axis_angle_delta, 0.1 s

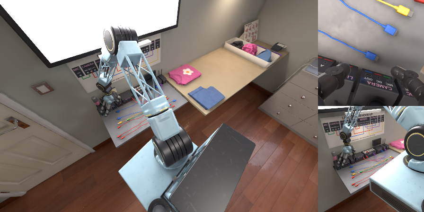R 734 -25 105, -1 1 -100, -10 100 1, 72, tips 0 -49 176, 30 123 159, 0 46 178, -30 125 156. Base. Camera -9 150 994, 41 -42 -81, -72 -69 0

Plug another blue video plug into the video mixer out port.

position: 0.0 0.1 -0.6; rotation: 0.05 -0.03 1.00 0.8; gripper: 7.2; thumb: 0.0 0.0 0.0; index: 0.0 0.3 -0.2; middle: 0.0 -0.1 0.0; ring: 0.0 0.1 0.0
base: 0.0 0.0 0.0
